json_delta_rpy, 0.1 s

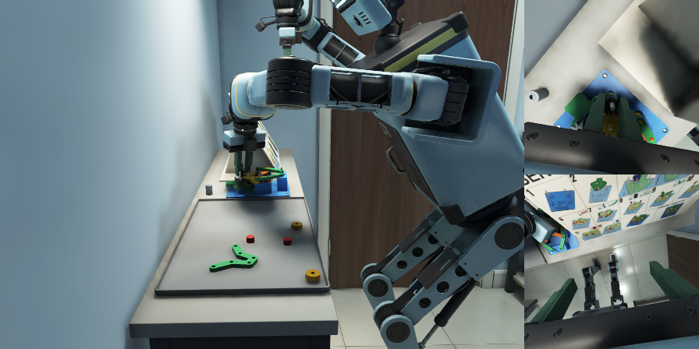R 398 -170 1145, 0 0 -100, 0 -100 0, 110. L 531 9 867, 11 -17 -98, -85 -53 0, 20. Base. Camera 406 1185 1181, 6 -96 -27, -100 -5 -3

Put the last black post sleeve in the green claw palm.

{"left": {"grip": 0.24}}
